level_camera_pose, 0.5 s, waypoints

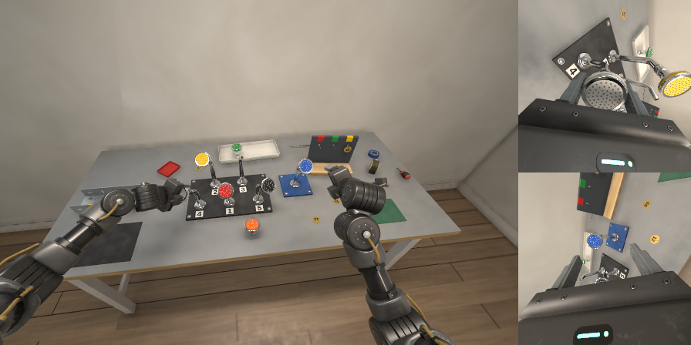R 249 512 479, 4 60 80, 47 70 -54, 87. L -302 652 543, 18 71 68, 49 -66 56, 64. Base. Head 3 45. Camera 837, 0 70 71, 100 0 0
R562628370504560580547570446087 L425663386518571568549434556064 B500500500 E500500

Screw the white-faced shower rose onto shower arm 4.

L425663386518571568598494480060
